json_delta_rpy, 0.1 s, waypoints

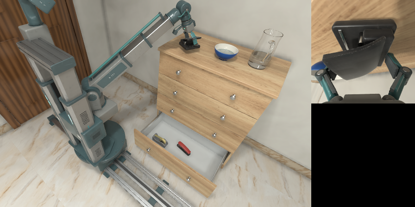R 656 -374 918, 33 -24 -91, 49 87 -5, 93. Base. Camera -395 -859 1436, 57 41 -71, 61 -79 4

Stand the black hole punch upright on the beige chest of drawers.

{"arm": {"position": {"x": 1.8, "y": 0.8, "z": -28.6}, "rotation": {"roll": 0.0, "pitch": -0.2, "yaw": 0.1}, "grip": 0.87}}
